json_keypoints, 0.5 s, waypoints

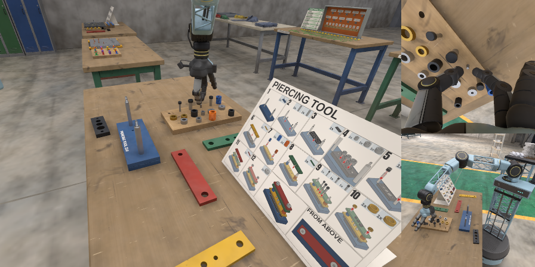R 776 -383 69, -1 0 -100, 98 -20 -1, 19, tips 0 -22 175, 30 122 160, 0 20 178, -30 124 157. Base. Camera -144 -483 471, 84 9 -54, 11 -99 1
{"arm": {"points": [777.4, -382.7, 189.0, 757.5, -379.1, 69.1, 795.4, -386.8, 68.9], "thumb": [0.0, -22.3, 175.4], "index": [30.3, 121.5, 159.8], "middle": [0.0, 19.6, 178.0], "ring": [-30.3, 124.3, 157.2]}, "base": [0.0, 0.0, 0.000]}

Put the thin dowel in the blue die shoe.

{"arm": {"points": [775.5, -383.5, 165.0, 756.4, -380.6, 45.0, 794.5, -388.0, 45.1], "thumb": [0.0, -21.3, 175.4], "index": [30.3, 125.1, 156.4], "middle": [0.0, 18.9, 177.9], "ring": [-30.3, 123.8, 157.8]}}
